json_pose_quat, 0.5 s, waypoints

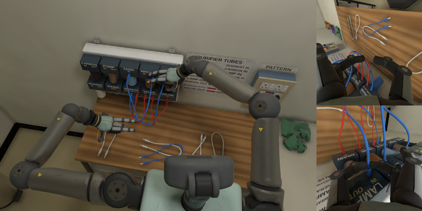R 632 180 383, 7 58 -81, -6 82 57, 1, tips 0 -12 129, 23 78 145, 0 7 130, -23 78 145. L 405 343 252, 14 -69 -71, 0 71 -70, 18, tips 0 18 128, 23 -103 129, 0 -17 130, -23 -103 129. Base. Camera -131 87 1329, 56 8 -83, 17 -99 2
{"right": {"position": [0.632, 0.180, 0.383], "rotation": [0.044, -0.019, 0.952, 0.301], "gripper": 0.001, "thumb": [0.000, -0.012, 0.129], "index": [0.023, 0.078, 0.145], "middle": [0.000, 0.007, 0.130], "ring": [-0.023, 0.078, 0.145]}, "left": {"position": [0.405, 0.343, 0.252], "rotation": [0.066, -0.028, 0.923, -0.378], "gripper": 0.018, "thumb": [0.000, 0.018, 0.128], "index": [0.023, -0.103, 0.129], "middle": [0.000, -0.017, 0.130], "ring": [-0.023, -0.103, 0.129]}, "base": [0.000, 0.000, 0.000]}

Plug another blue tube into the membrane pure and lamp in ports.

{"right": {"position": [0.646, 0.181, 0.381], "rotation": [0.048, -0.018, 0.952, 0.302], "gripper": 0.000, "thumb": [0.000, 0.008, 0.114], "middle": [0.000, -0.023, 0.104], "ring": [-0.023, 0.079, 0.145]}, "left": {"position": [0.406, 0.344, 0.252], "rotation": [0.065, -0.029, 0.923, -0.378], "thumb": [0.000, 0.019, 0.129]}}
